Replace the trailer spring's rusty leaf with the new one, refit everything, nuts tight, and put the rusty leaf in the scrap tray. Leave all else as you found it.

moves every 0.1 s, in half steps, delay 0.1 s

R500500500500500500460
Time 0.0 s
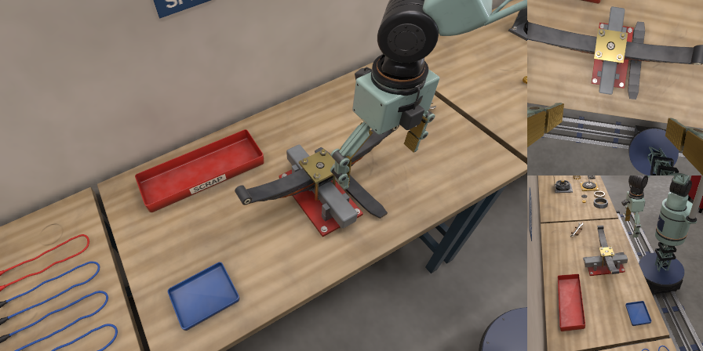C553 R547668379500600500588500548176e639518343

R508502515500508500460
R519506541500522500460
R532512573500538500460
R545518599500550500460
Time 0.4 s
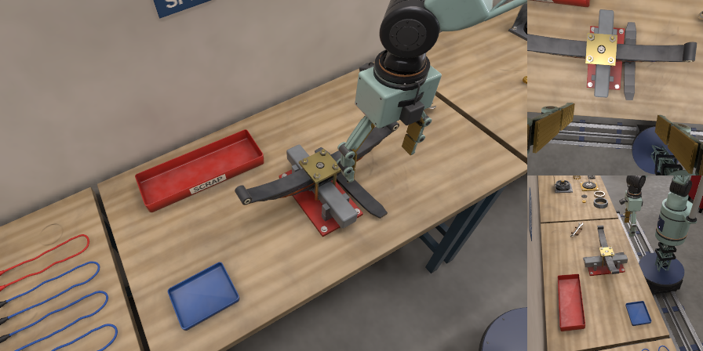C553 R551669387500600500594500533133e640518347

R555520614500558500460
R558520621500562500460
R556520621502562500460
R556520621504562499460
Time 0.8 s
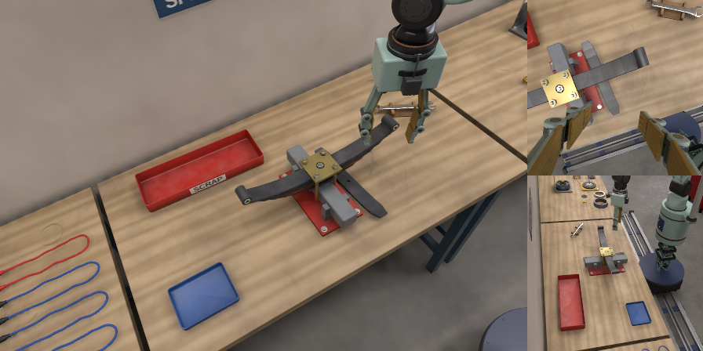C553 R563673413499600498599500489076e644521361

R556520621504562499469
R556520621504562499500
R556528621504562499500
R555536616504560499500
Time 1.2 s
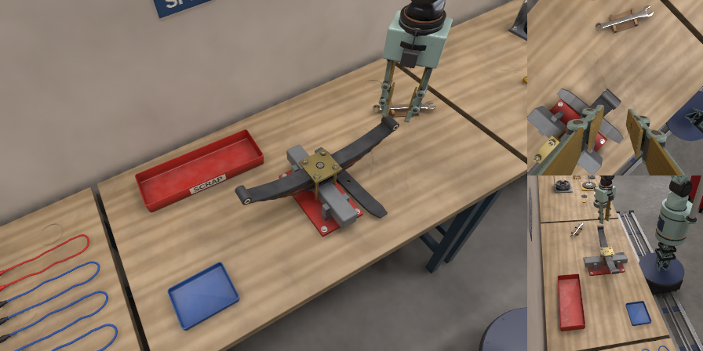C553 R575678438499600498583500445045e647525376

R553552612504558499500
R548566605504554499500
R547576601504552499500
R545582599504550499500
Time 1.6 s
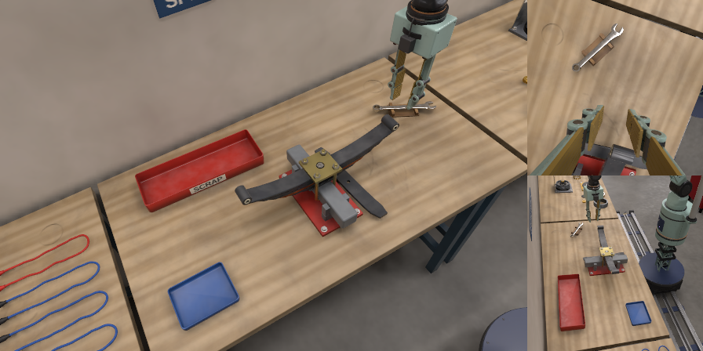C553 R585689459499600498558498419045e648532388

R545580599506550499500
R545580599506552499500
R545578597506550499500
R544578595504548499500
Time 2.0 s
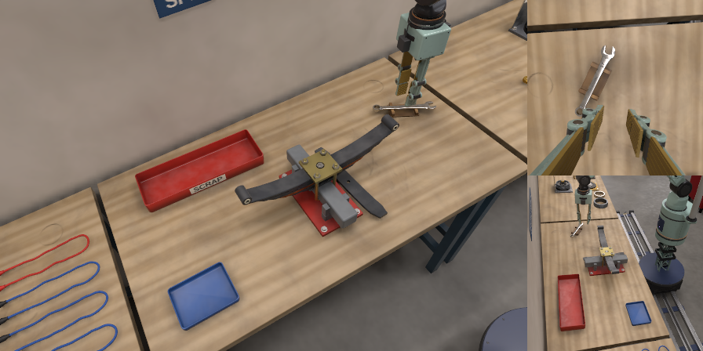C553 R596708482500600498518498402045e648548410

R536566578504540501500
R526550560506530501500
R515526534508518499500
R504510513506506499500
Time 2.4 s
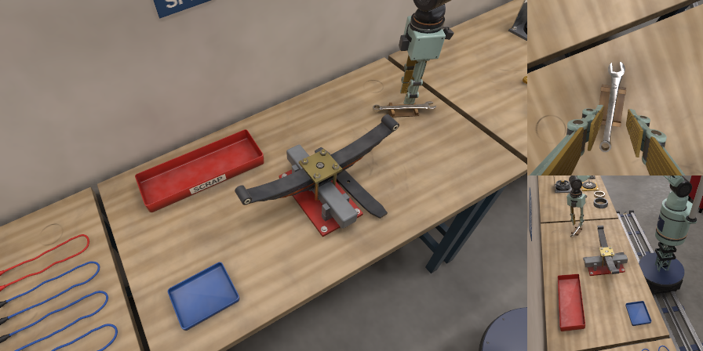C553 R602719496500600498495498400045e650557421

hold
hold
hold
hold
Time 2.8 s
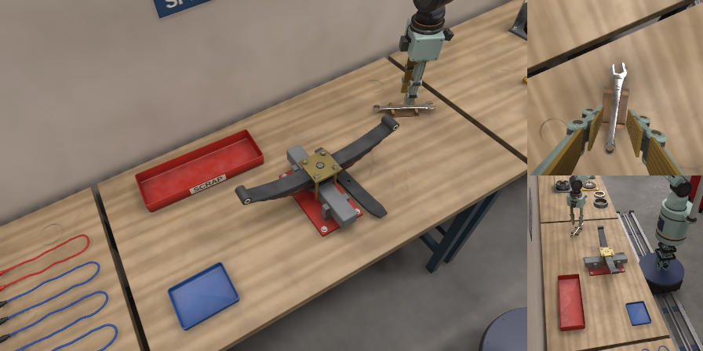C553 R602719496500600500495500400045e649557421

R500524500
R500546500
R498556500
R498546500
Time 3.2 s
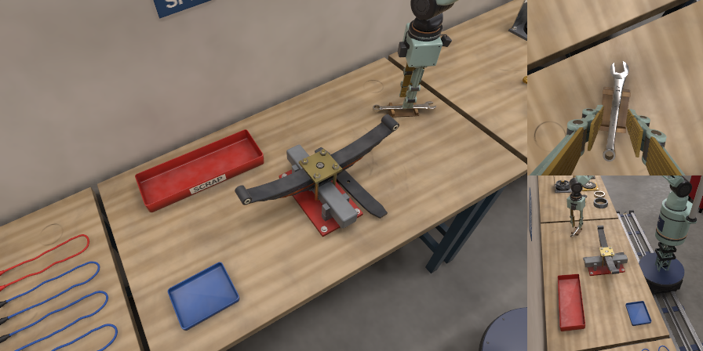C553 R602727496500600500495500400045e647561423

R500536500
R500528500500498502460
R500514500502498502460
R500506502502500500460
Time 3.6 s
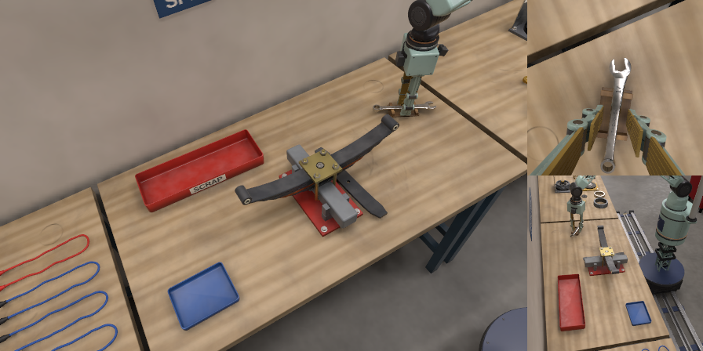C553 R602733496500600500496500400045e646565425

hold
R500500500500500500465
hold
hold
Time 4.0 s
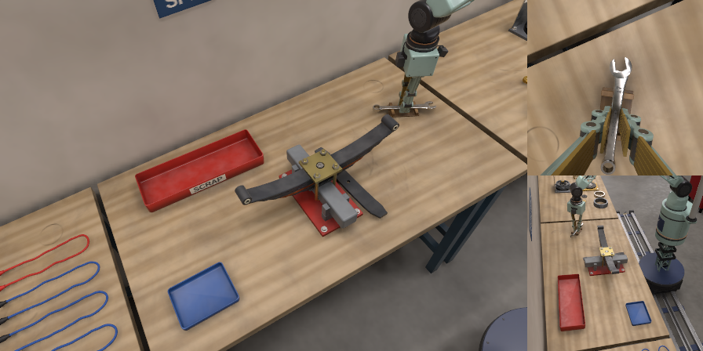C553 R602733496500600500495500400016e646565425

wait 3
R500490500
R500478500
R500454500
R500432500
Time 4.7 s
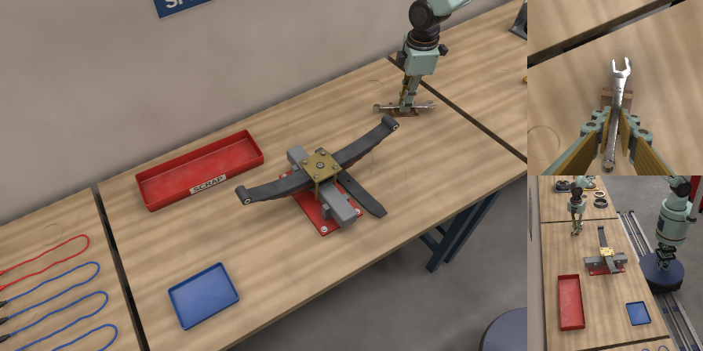C553 R602730496500600500495500400016e647562424

R500414500
R500410500
R500410500
R500412500
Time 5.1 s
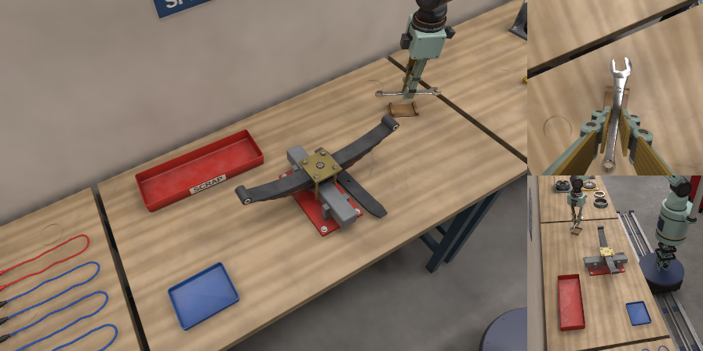C553 R602712496499600501495501400016e652551417

R500424500
R500442500
R500468500
hold
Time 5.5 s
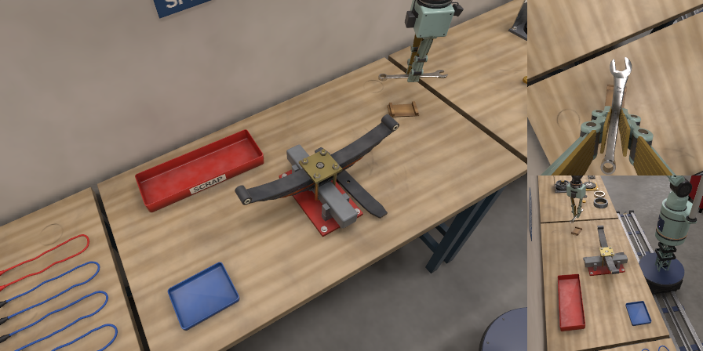C553 R602697496500600501495501400016e654546413

hold
hold
hold
B500505500
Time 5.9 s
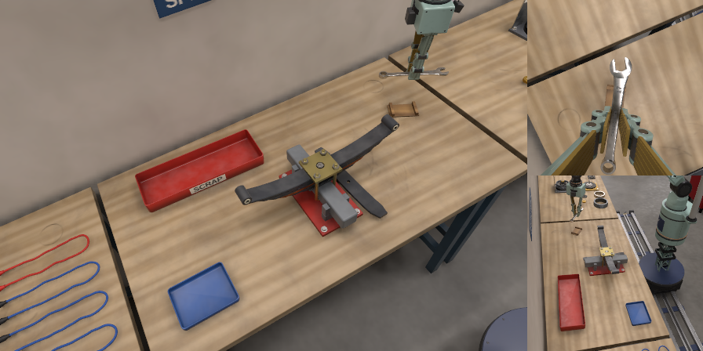C553 R602697496500600500495500400016e654546413

B500514500
B500524500
B500534500
B501542500
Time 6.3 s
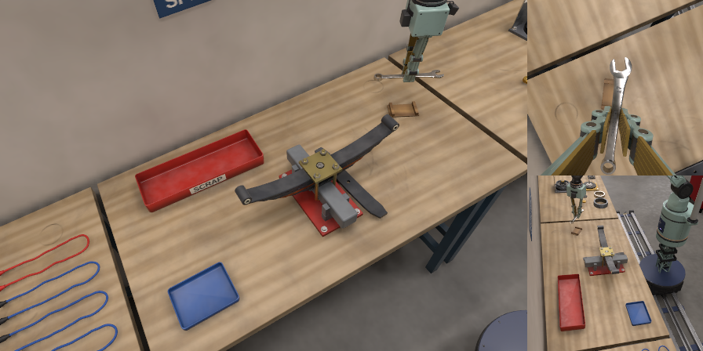C553 R594697491499600500495500400016e646546409

R498498500500500498500 B501550500
B500555500
B500560500
R500500500 B501563500
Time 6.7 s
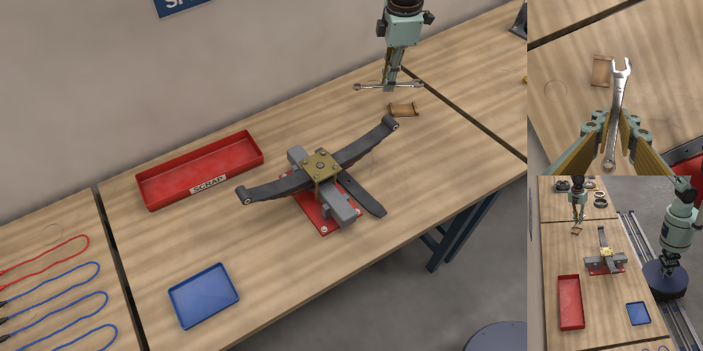C553 R573697480500600500495500400016e625546398

B501565499
B501565499
B501562500
B500559500
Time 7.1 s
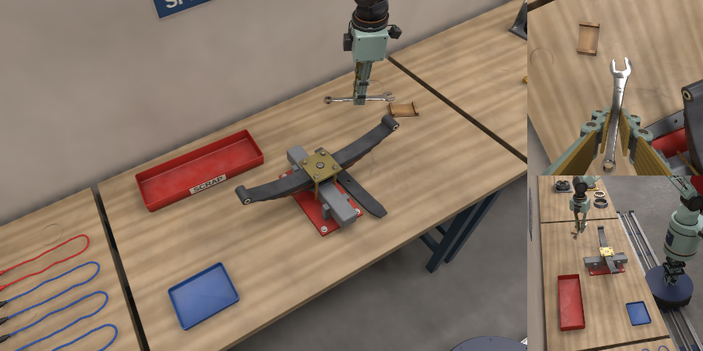C553 R549697468500600500495500400016e601546385

B500554500
R500498500500500502500 B501548500
B500541500
B500533500
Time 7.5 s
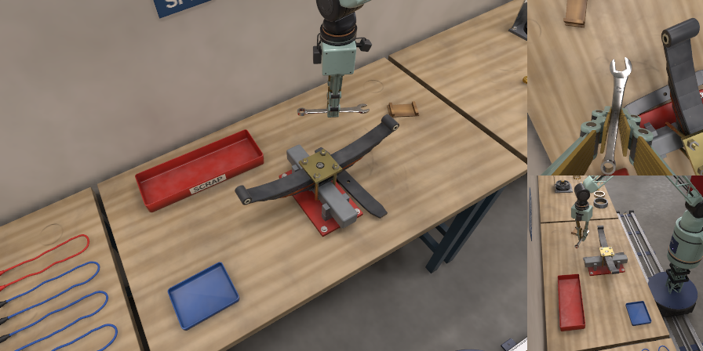C553 R530697457500600500495500400016e582546375

B501523500
B500513500
hold
hold
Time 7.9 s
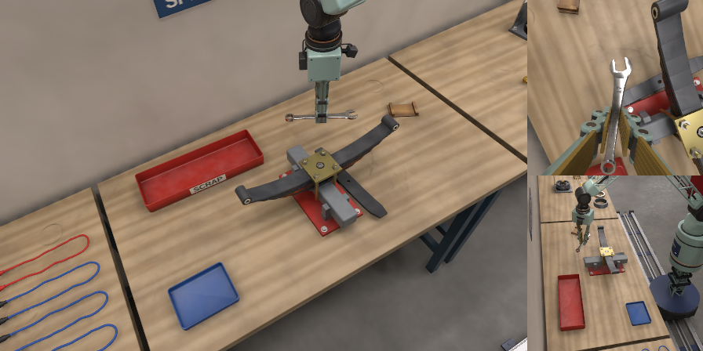C553 R524697454500600500495500400016e576546371

hold
R500500500
hold
hold
hold
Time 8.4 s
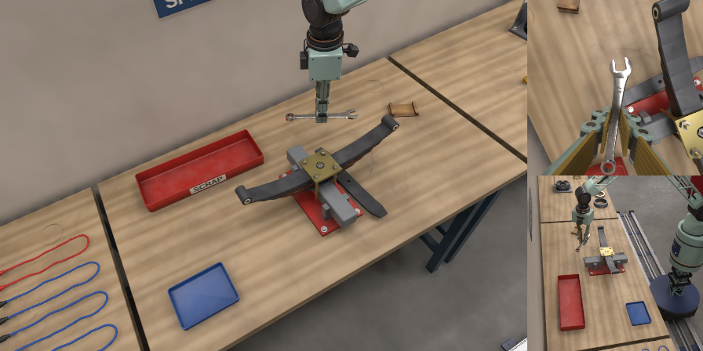C553 R525697455500600500495500400016e577546372

R482494485500504500500
R460486468500508500500
R434478449502510498500
R418476436500512498500
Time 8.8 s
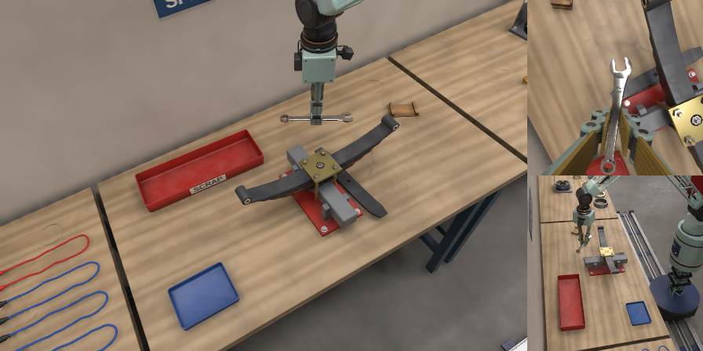C553 R517695449500600500490500400016e573545367

R407478427498516498500
R403482426498516500500
R403488424498516502500
R405494427500516502500
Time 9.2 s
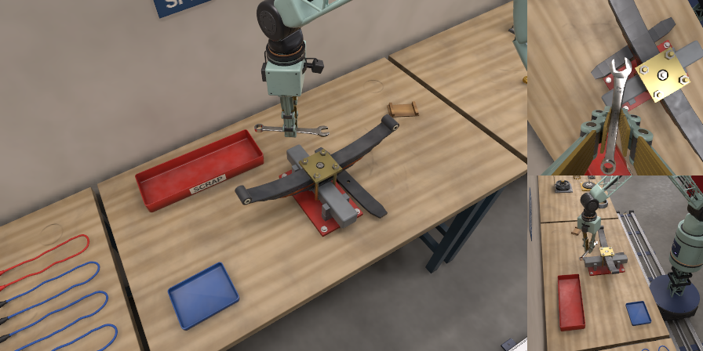C553 R496691433501600501478501402016e562544358

R412504434500514502500
R427512444497512504500
R456532466
R482544485497502504500
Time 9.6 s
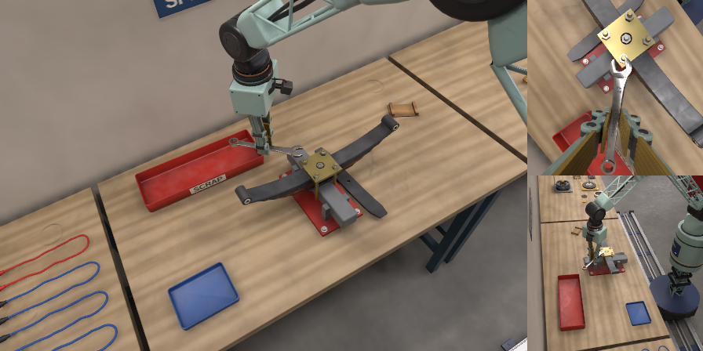C553 R481694421502600501470501405016e553546352

R502538498
R512520500
R510504501
R504500501
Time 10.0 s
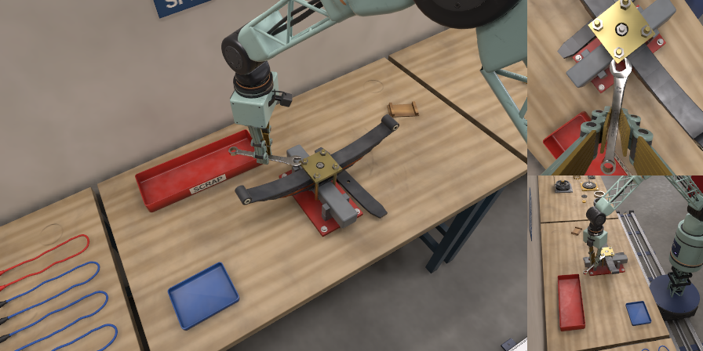C553 R482699420500600500470500405016e553548353

hold
R500500500
hold
R504500501500502500500
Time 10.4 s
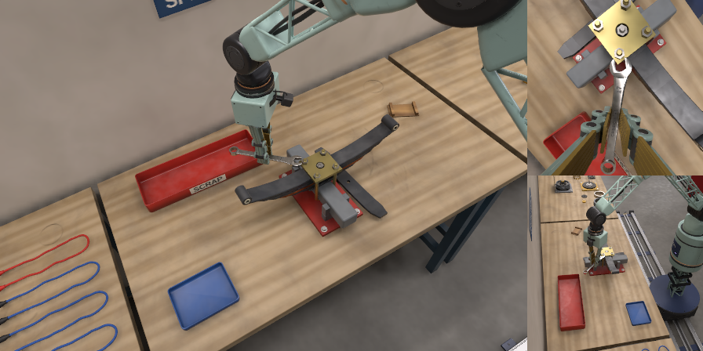C553 R482699420500600500470500405016e552548354

R506500501
R508500501
R506500499
R508498499
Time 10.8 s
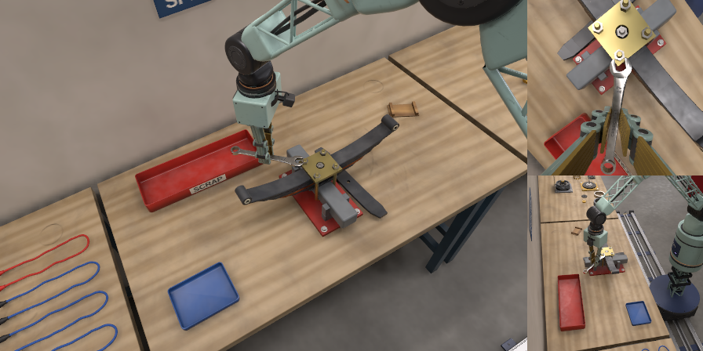C553 R483700420500600500469500405016e553547354

R508498499
hold
hold
hold
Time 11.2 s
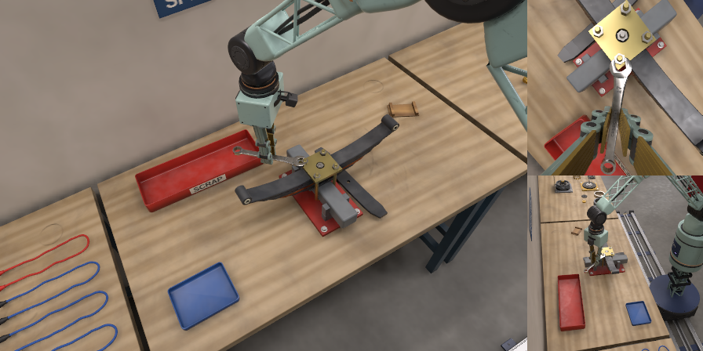C553 R484699420500600500469500405016e554547354

R508500499
R516500498
R514498498
R509498495498496498500
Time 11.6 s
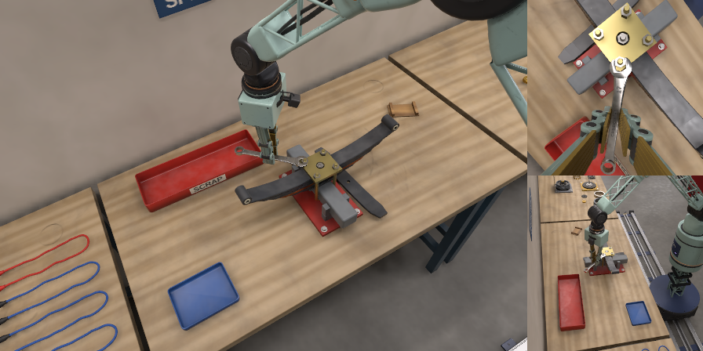C553 R487699420499600501469500405016e555545353

R500500484498482498500
R496500471500464498500
R496498457500450500500
R499496451498442500500
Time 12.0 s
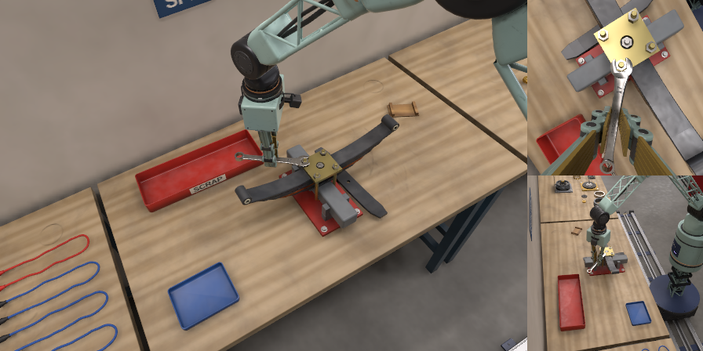C553 R486700415500600502491502400016e555543350

R503496452496444499500
R506496458494452497500
R503498476494472497500
R501498492
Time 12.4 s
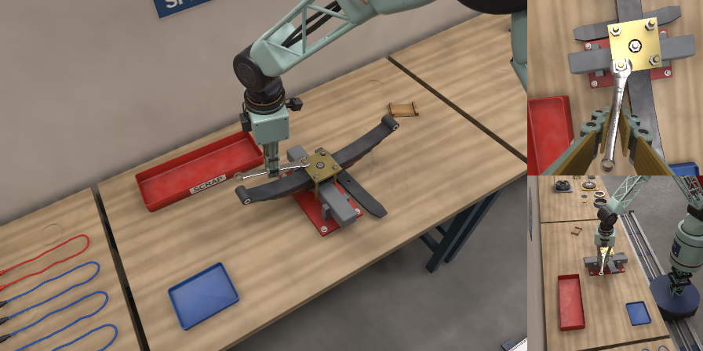C553 R487699407499600501524502403016e556540346

hold
hold
hold
hold
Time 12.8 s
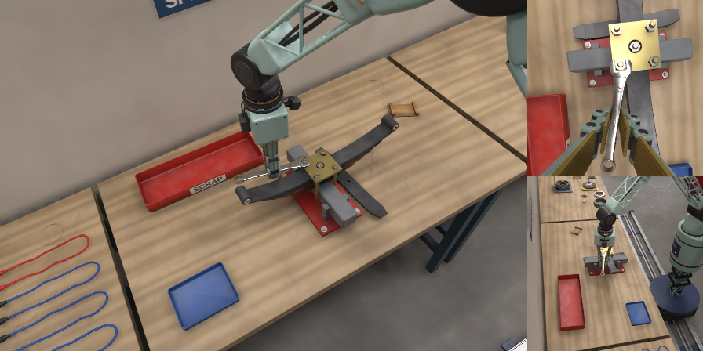C553 R487699407500600500524500403016e555540346

hold
hold
hold
R500500502500506500500
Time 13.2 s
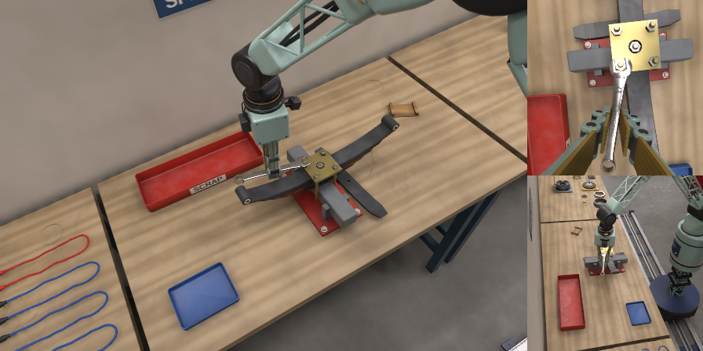C553 R487699407500600500524500403016e555541346

R497500506500510500500
R495500503
R494500497
R487498492
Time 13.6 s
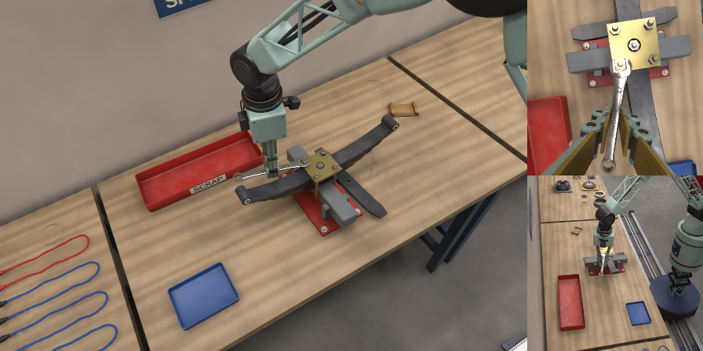C553 R486700408500600499520499402016e555541347

R479494489
R479482489
R483468490
R491450493502500502500
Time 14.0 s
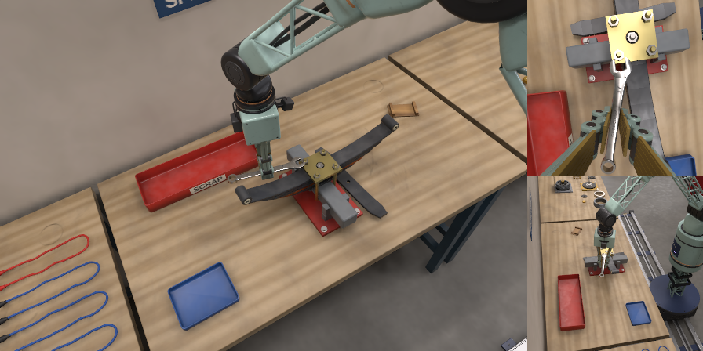C553 R482696406501600500520500402016e553541344

R499442492502496502500
R511442481500488500500
R521450463498480500500
R537470432498462498500
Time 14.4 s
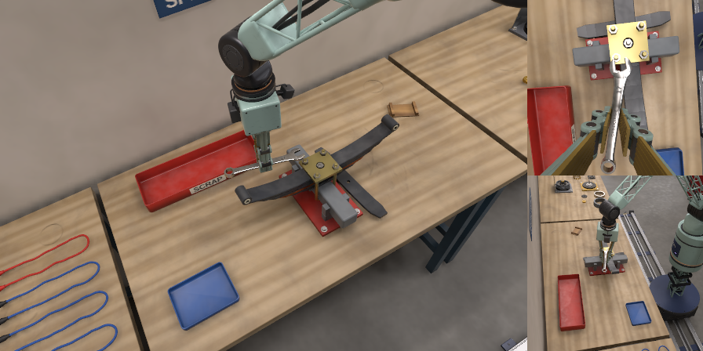C553 R484685401499600501528501404016e559533338

R551488406498446498500
R554518402500444498500
R548542418498454498500
R529566447497470495500
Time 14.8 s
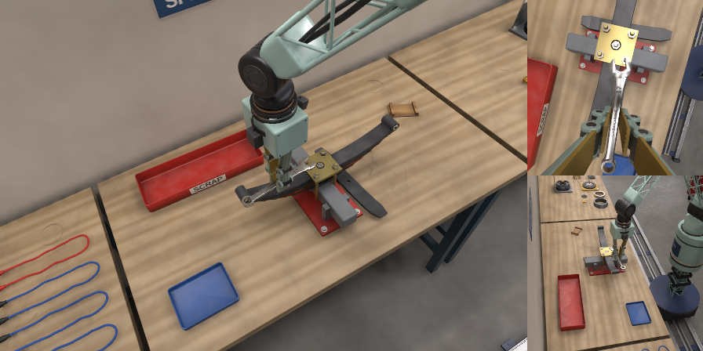C553 R494687382498600502562503421016e566524327

R515574476495484495500
R508558497
R507530507
R505506505
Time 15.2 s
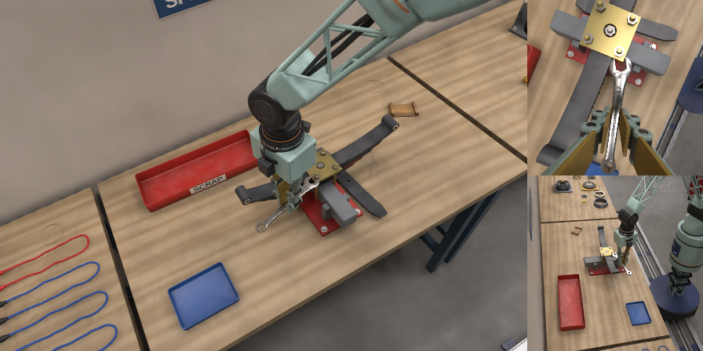C553 R497699379501600500567499426016e561528331

R502502502
hold
hold
hold
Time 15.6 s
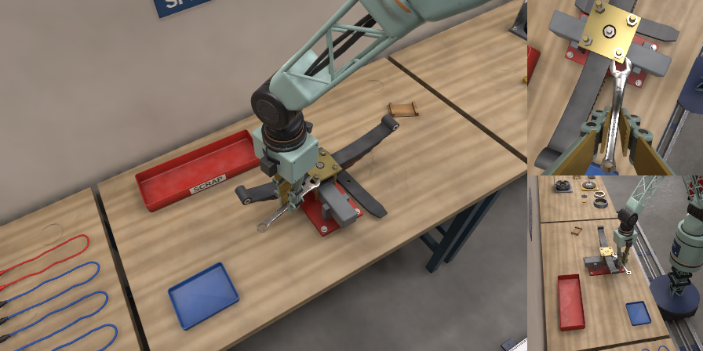C553 R497699380500600500567500426016e561528331

hold
R501500504
R501500508
R503500508
R503498506500502500500
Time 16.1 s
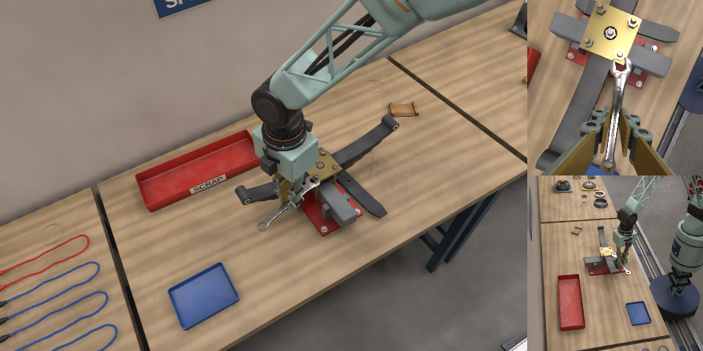C553 R497700381500600500567499426016e561529332

R505498509
R507500509
hold
hold
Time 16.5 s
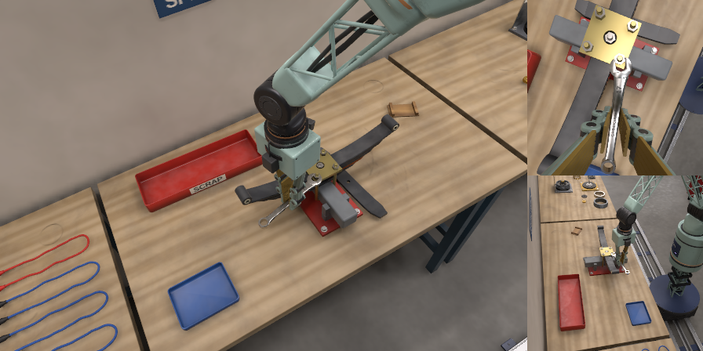C553 R498700382500600500567500425016e562529332

hold
hold
R505498507
R508498513
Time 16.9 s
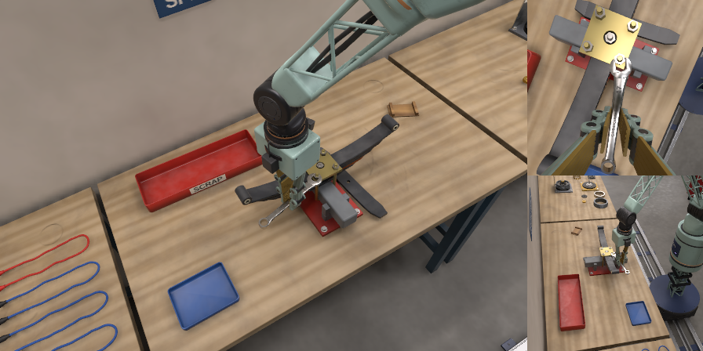C553 R499700383500600500567500425016e562529333

R509498511500498500500
R505500505500494500500
R513500492500480500500
R523498483500464500500
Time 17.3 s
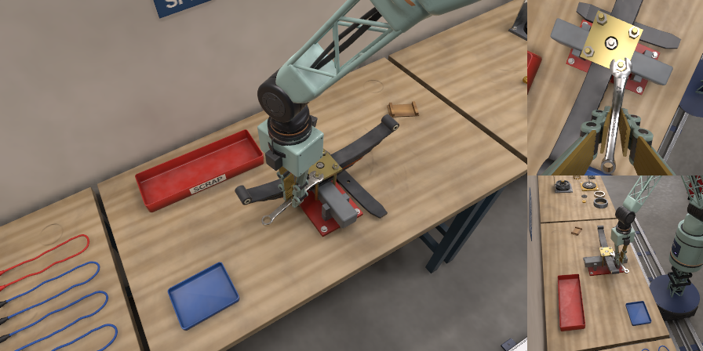C553 R501700383500600500571501430016e563528333

R534498476500450498500
R542498475499442496500
R543498480499444494500
R538498485499454494500
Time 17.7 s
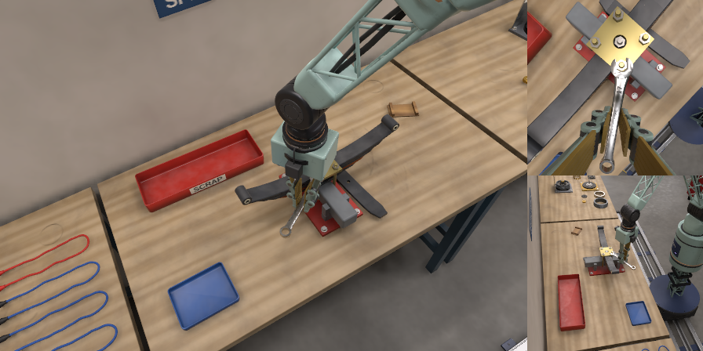C553 R508700379497600501592503461016e568524330

R523498493499472494500
hold
hold
hold
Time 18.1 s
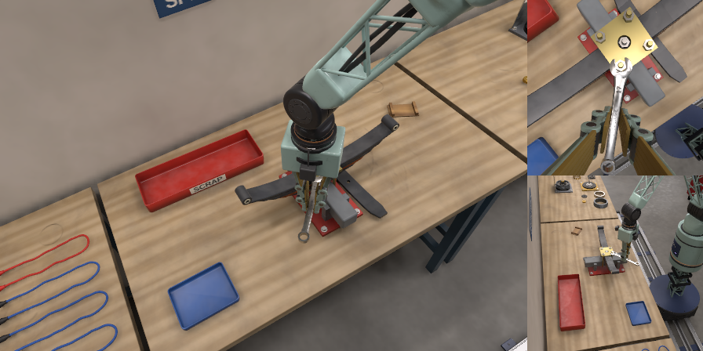C553 R511699378501600500596499472016e568524330

R496500499502504502500
R494498499502508502500
R495498495500506500500
R497500492
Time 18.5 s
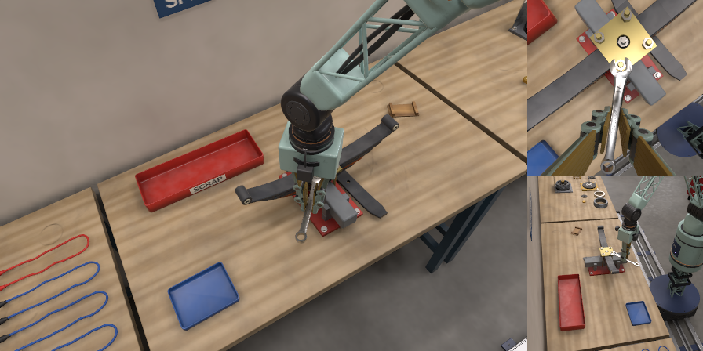C553 R510699377500600500595500468016e568524330

R500500486
R499496480
R499482476
R501468480
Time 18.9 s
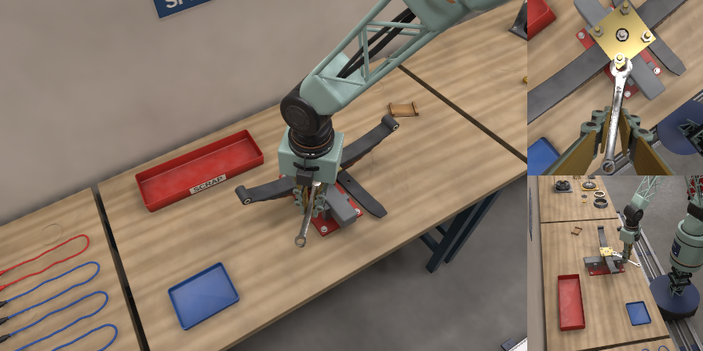C553 R510698374500600501595500468016e569522327

R514460490498492500500
R534460505498482500500
R568474517498464500500
R600490524498448498500
